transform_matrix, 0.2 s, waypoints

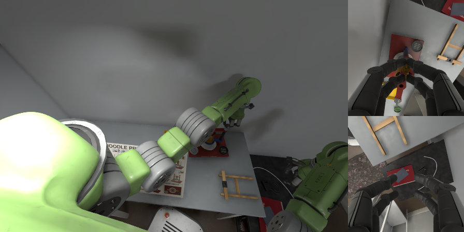R 512 -362 189, 0 0 -100, 100 -2 0, 31, tips 18 -24 147, 18 23 147, -18 23 147, -18 -23 146. L 635 -25 253, 0 0 -100, -78 -62 0, 0, tips 19 7 146, 18 -7 146, -18 -7 146, -18 7 146. Base. Head 28 50. Camera 103 34 855, 56 30 -77, 47 -88 0
right matrix: 0.016 1.000 -0.001 0.512 1.000 -0.016 0.002 -0.362 0.002 -0.001 -1.000 0.189; gripper: 0.031; thumb: 0.018 -0.024 0.147; index: 0.018 0.023 0.147; middle: -0.018 0.023 0.147; ring: -0.018 -0.023 0.146
left matrix: 0.621 -0.784 -0.001 0.635 -0.784 -0.621 -0.001 -0.025 0.000 0.001 -1.000 0.253; gripper: 0.000; thumb: 0.019 0.007 0.146; index: 0.018 -0.007 0.146; middle: -0.018 -0.007 0.146; ring: -0.018 0.007 0.146
base: 0.000 0.000 0.000
head: 0.488 0.875

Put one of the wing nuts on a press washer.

right matrix: 0.016 1.000 -0.001 0.512 1.000 -0.016 0.001 -0.361 0.001 -0.001 -1.000 0.189; index: 0.018 0.024 0.147; middle: -0.018 0.023 0.146; ring: -0.018 -0.024 0.146
left matrix: 0.621 -0.784 -0.001 0.634 -0.784 -0.621 -0.001 -0.023 0.000 0.001 -1.000 0.252; thumb: 0.019 -0.009 0.138; index: 0.018 0.017 0.132; middle: -0.018 0.018 0.131; ring: -0.018 -0.017 0.132
head: 0.486 0.875
